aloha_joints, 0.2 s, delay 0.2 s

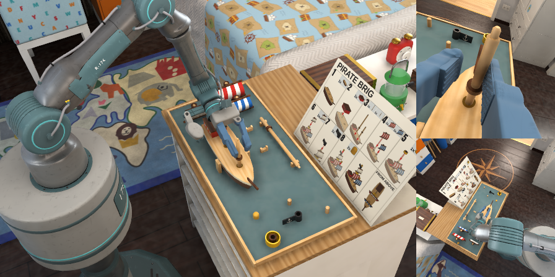R joints -31 60 106 -70 75 -15, 524 38 135, 25 -91 -34, -96 -27 1, 28. Torso joints 279. Base. Camera 425 -875 1152, 2 70 -72, 99 -13 -10
[-0.548, 1.046, 1.847, -1.220, 1.301, -0.258, 0.31, 0.279, 0.000, 0.000, 0.000]

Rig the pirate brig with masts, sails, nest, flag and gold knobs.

[-0.563, 1.036, 1.852, -1.206, 1.296, -0.254, 0.30, 0.279, 0.000, 0.000, 0.000]
